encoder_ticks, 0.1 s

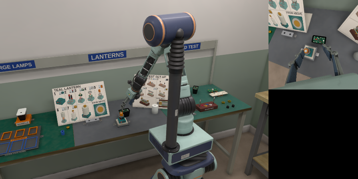R joints 5 21 19 130 -122 1 -71, 508 133 147, 46 20 -86, 40 -92 0, 78. Torso joints 377. Base. Camera -757 617 907, 83 -36 -42, -41 -91 -2
2103,2291,2265,3533,664,2056,1243,78,377,0,0,2048

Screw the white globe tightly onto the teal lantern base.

1962,2280,2035,3492,543,1912,1318,78,377,0,0,2048
